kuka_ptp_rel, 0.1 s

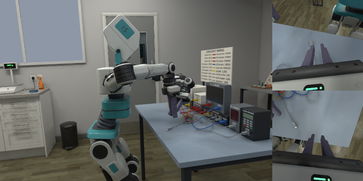R joints 132 72 -122 123 -79 85 36, 387 -316 144, 11 2 -99, 20 -98 0, 26. L joints 91 -2 -103 50 141 -87 80, 416 -103 85, -56 -37 -74, -55 83 0, 25. Torso joints 320. Base. Camera 191 -1325 444, -1 99 -15, 100 0 -5

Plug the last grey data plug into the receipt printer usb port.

R: PTP_REL {A1 -0.50, A2 0.13, A3 -0.37, A4 0.20, A5 -0.62, A6 -0.62, A7 0.06}
L: PTP_REL {A1 -1.35, A2 2.59, A3 -0.22, A4 4.46, A5 -0.52, A6 6.38, A7 3.80}
SET_torso({t1 4.7})
